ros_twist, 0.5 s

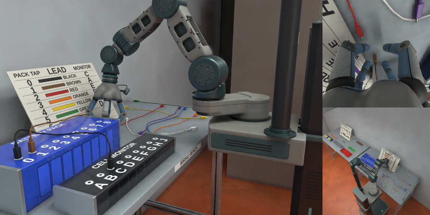R 552 206 50, 2 21 -98, -55 82 16, 55, tips 0 -37 158, 37 0 158, 0 37 157, -37 0 158. Base. Camera -119 1043 360, 45 -87 -23, -89 -46 -1

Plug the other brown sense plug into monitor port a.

twist: {linear: {x: 0.007, y: 0.005, z: -0.013}, angular: {x: 0.08, y: 0.00, z: 0.11}}
gripper: {position: 0.020}
thumb: {thumb_x: 0.000, thumb_y: 0.010, thumb_z: -0.002}
index: {index_x: -0.010, index_y: 0.000, index_z: -0.002}
middle: {middle_x: 0.000, middle_y: -0.011, middle_z: -0.002}
ring: {ring_x: 0.012, ring_y: 0.000, ring_z: -0.002}
cmd_vel: {linear: {x: 0.000, y: 0.000}, angular: {z: 0.000}}
